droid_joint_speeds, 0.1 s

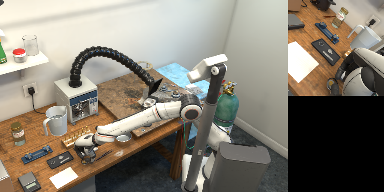R joints -99 33 86 -50 42 56, 15 726 23, 0 1 -100, 50 86 0, 3, tips 24 49 155, 25 85 157, 9 61 104, -14 58 92, -31 56 84. Torso joints 445. Camera -1020 374 1222, 82 5 -58, 11 -99 7

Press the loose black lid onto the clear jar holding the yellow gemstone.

[0.05, -0.13, -0.03, 0.19, 0.05, -0.23, 0.90, 0.000, -0.060, 0.000, -0.010, 0.050, 0.001, 0.000, 0.000, 0.000, 0.000, -0.008, 0.013, 0.000, 0.000, 0.000, 0.001]
